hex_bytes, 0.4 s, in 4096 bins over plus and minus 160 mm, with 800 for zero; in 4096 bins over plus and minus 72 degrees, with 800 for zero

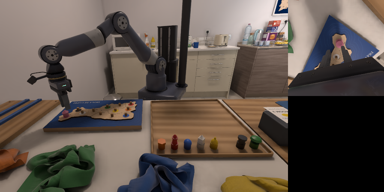R -367 281 569, 0 100 0, -74 0 67, 35. Base. Camera 1170, -2 40 92, 100 4 0

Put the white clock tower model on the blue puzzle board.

63D3A779D7FE80180EAD9800800800
